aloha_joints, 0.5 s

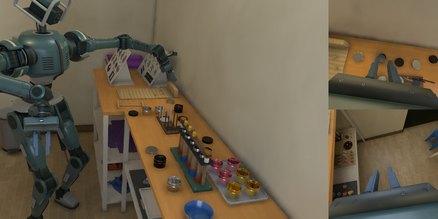R joints 107 60 -113 82 -114 69 -110, 592 -490 226, 42 -40 -82, -67 -74 1, 25. L joints 90 73 -88 86 60 -73 59, 548 550 229, 42 39 -82, 67 -75 -1, 24. Torso joints 434. Base. Camera 1359 -1061 830, -43 80 -41, 86 51 9
[1.567, 1.270, -1.532, 1.498, 1.049, -1.271, 1.024, 0.22, 1.863, 1.049, -1.966, 1.435, -1.993, 1.208, -1.914, 0.23, 0.434, 0.000, 0.000, 0.000]

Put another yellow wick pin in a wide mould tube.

[1.566, 1.268, -1.533, 1.493, 1.049, -1.270, 1.023, 0.22, 1.861, 1.045, -1.966, 1.430, -1.992, 1.207, -1.915, 0.23, 0.435, -0.047, 0.035, 0.022]
